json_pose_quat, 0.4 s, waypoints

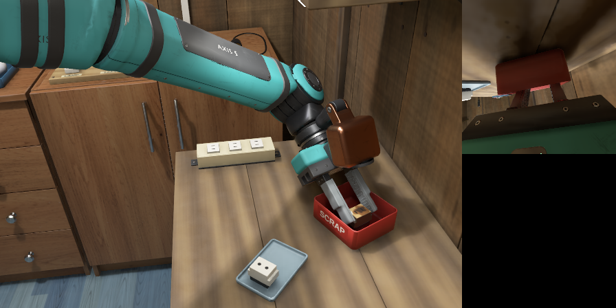R 640 -267 829, -27 -75 -61, 94 -34 1, 36. Camera 137 -481 1290, 60 58 -55, 66 -75 -6
{"arm": {"position": [0.640, -0.267, 0.829], "rotation": [0.258, 0.734, 0.514, -0.362], "gripper": 0.036}}

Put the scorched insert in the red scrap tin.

{"arm": {"position": [0.640, -0.266, 0.828], "rotation": [0.256, 0.734, 0.515, -0.361], "gripper": 0.051}}
